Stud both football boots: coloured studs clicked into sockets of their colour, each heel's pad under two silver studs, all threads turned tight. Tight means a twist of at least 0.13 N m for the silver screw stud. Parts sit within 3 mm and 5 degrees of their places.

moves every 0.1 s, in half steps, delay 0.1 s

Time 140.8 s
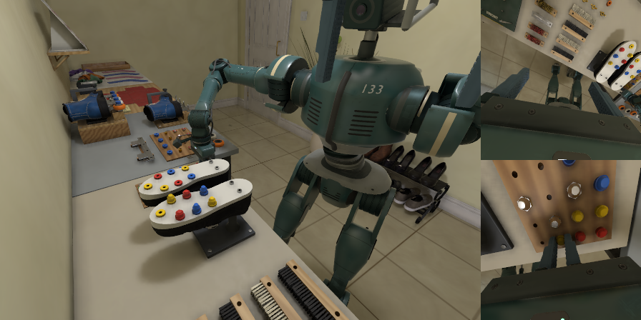C531 R465623435500600500446500584015e480544505 L533511308500600500426500568110e601481329

R500434497e515502514
R501414492e512504509
R500406483e499502496
R495400471e480500480
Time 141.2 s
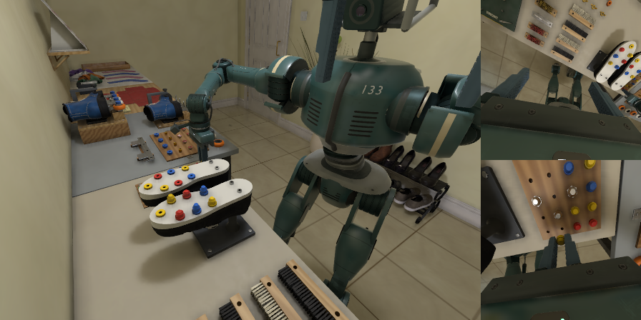C531 R465606433500600500447500585015e481544507 L533511308500600500426500568110e601481330

R493406455
R493414440
R492426426
R490440414
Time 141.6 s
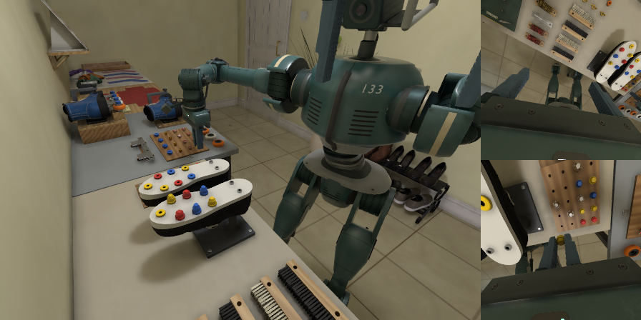C531 R463587421500600500447500585015e471542495 L533511308500600500426500568110e601481329

R489454406
R487464400e451472399
R485476398e461472399
R486484395e469478400
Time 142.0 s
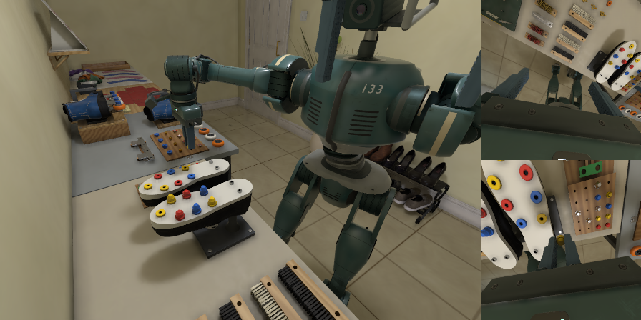C531 R461578399500600501447500585015e460536473 L533511308500600500426500568110e601481329

R487492397e478482399
R486498395
R485504394
R485510394
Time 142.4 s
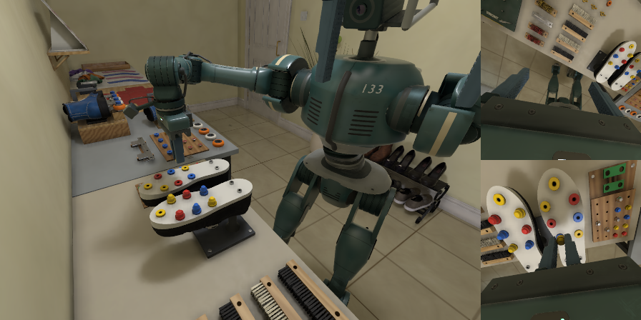C531 R458577376500600501447500585015e457533450 L533511308500600500426500568110e601481329

R487516397
R488518404
R487520417
R489522433
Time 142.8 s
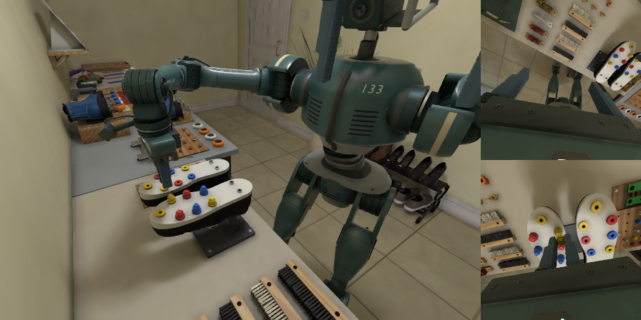C531 R456581354501600501447500585015e459534429 L533511308500600500426500568110e601481329

R491518454
R493514475
R496508488
R499504496
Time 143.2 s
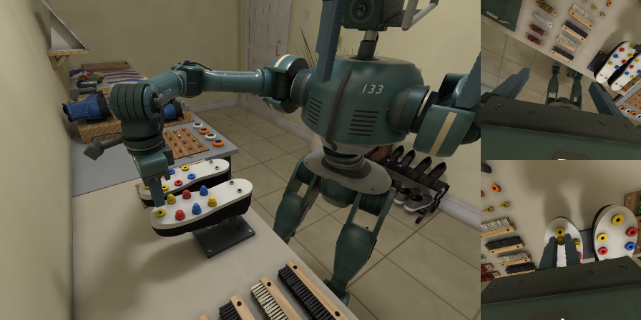C531 R455584347500600500447500585015e461535422 L533511308500600500426500568110e601481329

hold
hold
hold
R498512501
R498526501
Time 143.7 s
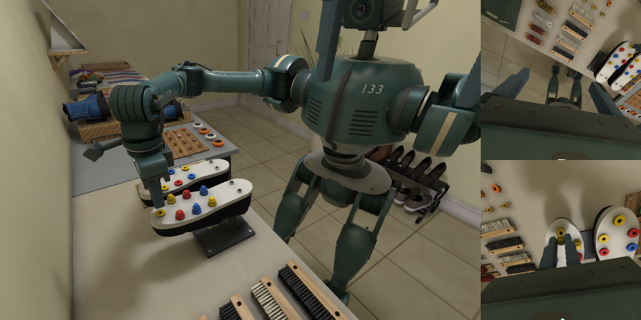C531 R455584347500600500447500585015e461536422 L533511308500600500426500568110e601481329

R500528500
R500522500
R500524500
R500526500
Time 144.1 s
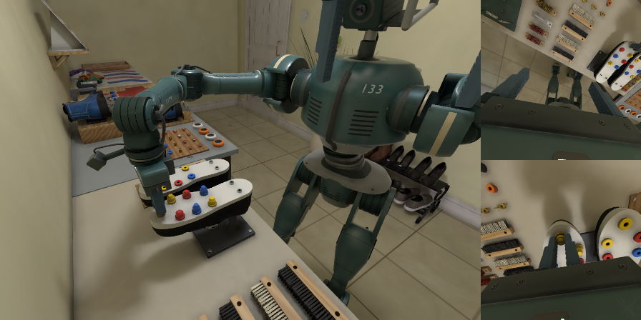C531 R455590347500600500447500585015e461538422 L533511308500600500426500568110e601481329

R498530501
R498536501
R500526503
R498512501
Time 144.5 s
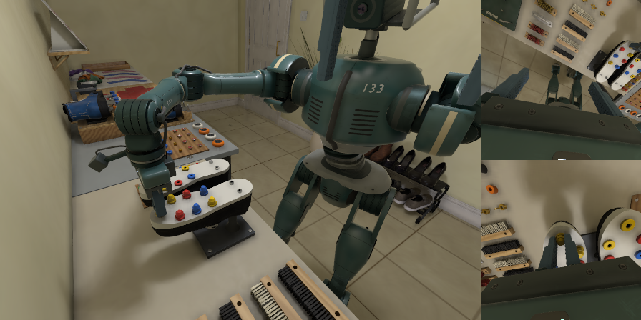C531 R455590347499600499447501585015e461538422 L533511308499600500426500568110e601481329

R498504501
R498496501
R498494501
hold
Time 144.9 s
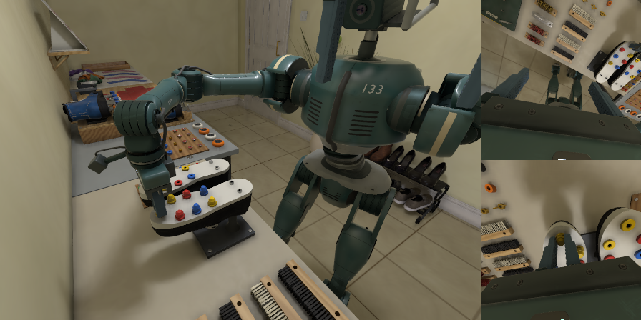C531 R455590347500600500447500585015e461538422 L533512308500600500426500568110e601481329

hold
R498494501500500500511
hold
hold
hold
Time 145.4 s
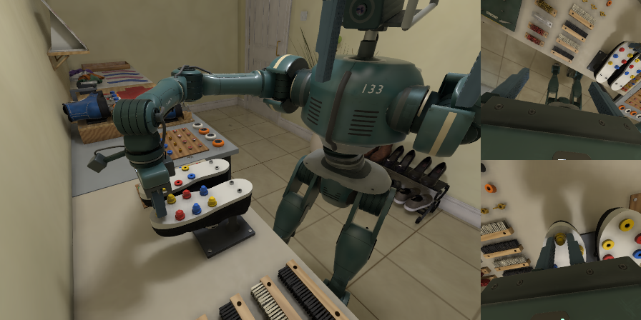C531 R455590347500600500447500585026e461538422 L533511308500600500426500568110e601481329

R500486500
R501462504
R496452528
R488464567
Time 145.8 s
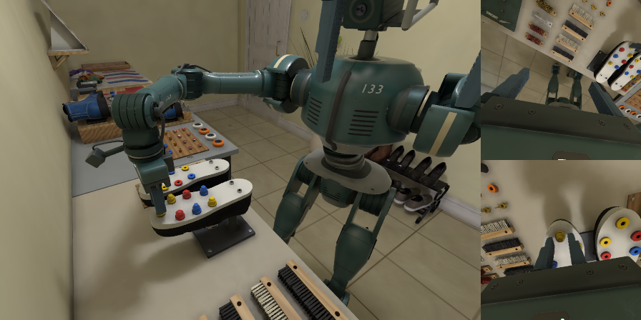C531 R455584348500600500447500585026e460535425 L533511308500600500426500568110e601481329

R481478594
R480486603500500500500e483494600
R480494606e490498603
R480500606e497504602
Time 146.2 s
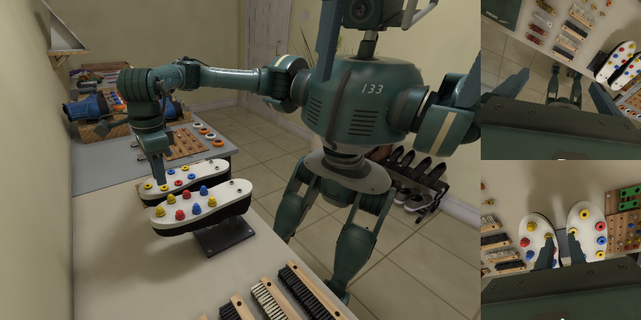C531 R450579369500600500447500585026e456534447 L533511308500600500426500568110e601481329

R480508606
R480512606
R480520606
R480528603
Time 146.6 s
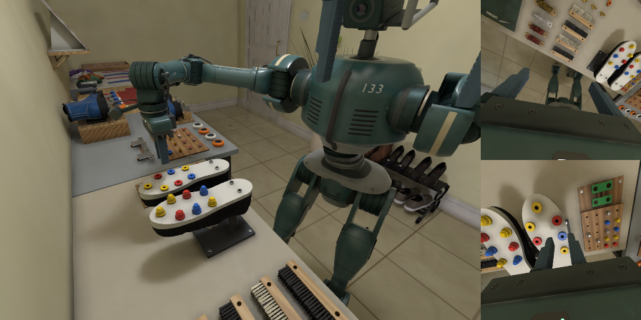C531 R446581392500600500447500585026e459537469 L533511308500600500426500568110e601481329

R481538600
R482546596
R482558589
R483570580
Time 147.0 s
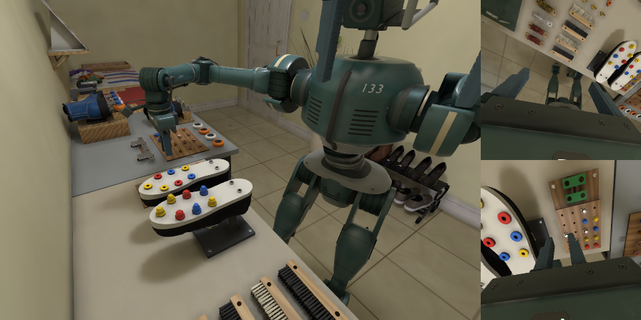C531 R441590414500600500447500585026e466542487 L533511308500600500426500568110e601481329

R486580564
R491588547
R493582530
R495568516
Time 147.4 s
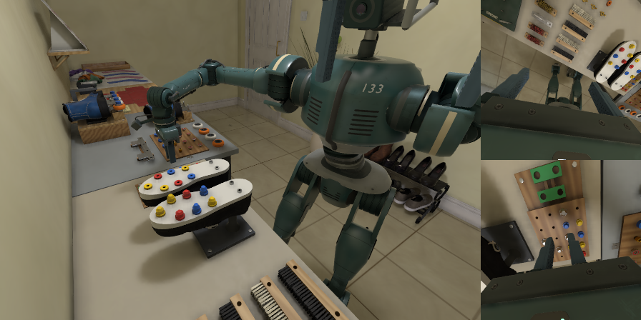C531 R439606426500600500446500584026e470544494 L533511308500600500426500568110e601481329

R499550508
R500530503
R500514500498502501500
hold
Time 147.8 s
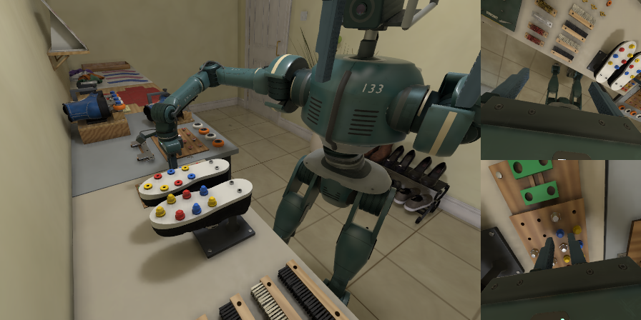C531 R438618429500600500446500584026e471545494 L533511308500600500426500568110e601481329

hold
hold
R499516498
R500530497
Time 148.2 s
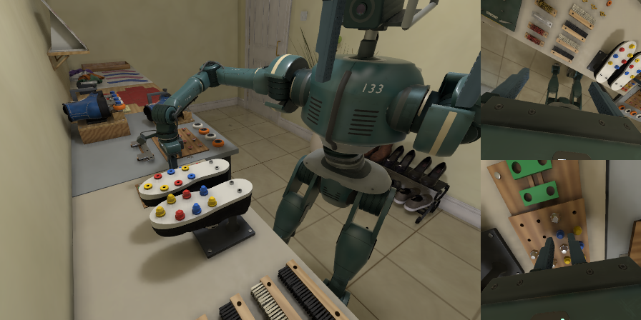C531 R438619429500600500447500585026e470545494 L533511308500600500426500568110e601480329

R502530499
R500522500
R500512500
hold
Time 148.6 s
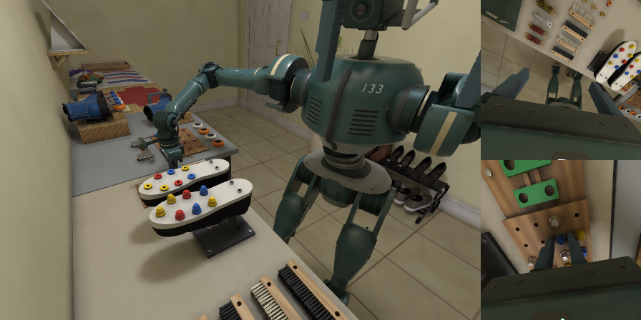C531 R438625428500600500447500585026e470546493 L533511308500600500426500568110e601481329

hold
R500500500500498500474
hold
hold
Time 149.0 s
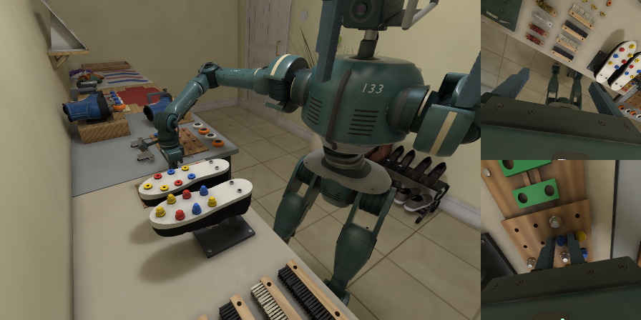C531 R438625428500600500446500584017e470546493 L533511308500600500426500568110e601481329

hold
R500494500
R500474500
R500448500
